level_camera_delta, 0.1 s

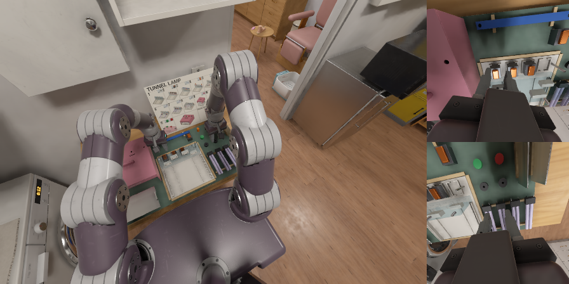R 11 683 468, 1 100 -1, 90 0 44, 32. L -267 723 425, 4 100 1, 98 -4 18, 30. Base. Camera 829, 0 84 54, 100 0 0

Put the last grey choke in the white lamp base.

R458518522501500501500 L496506527505538496500 B500500500
